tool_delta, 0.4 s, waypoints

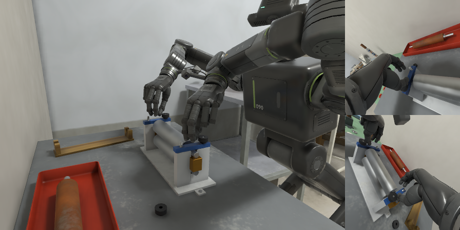R -51 201 749, -14 96 -26, -44 -29 -85, 27, tips 14 30 123, 24 72 126, 6 72 125, -10 40 66, -21 39 59. L 53 201 528, -15 96 -25, 45 29 84, 26, tips 18 -31 123, 23 -71 125, 6 -72 125, -10 -40 66, -21 -39 59. Base. Camera 340, 0 27 96, 100 0 0

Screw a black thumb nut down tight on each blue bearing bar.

R522486497500506482513t501486503i500500500m500500500r500500500l500500499 L477515496499494482514t498515502i500499500m500500500r500500500l500500500 B500500500
